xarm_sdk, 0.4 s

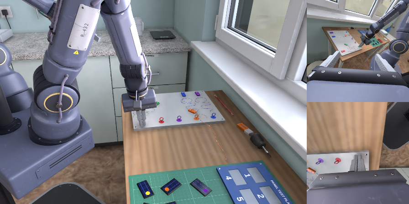R 295 -305 18, 15 0 -99, -69 71 -10, 1. L 378 52 249, -4 -93 -38, -95 -7 29, 110. Camera -228 -743 500, 69 51 -50, 60 -80 0
right.set_servo_cartesian([294.7, -304.9, 18.0, -174.2, 6.1, -135.2])
right.set_gripper_position(7)
left.set_servo_cartesian([378.3, 51.6, 249.4, 142.3, -61.7, -51.5])
left.set_gripper_position(850)

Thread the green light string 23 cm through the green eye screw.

right.set_servo_cartesian([273.3, -331.1, 22.0, -174.0, 4.0, -135.1])
right.set_gripper_position(0)
left.set_servo_cartesian([378.2, 51.5, 249.5, 142.4, -61.7, -51.6])
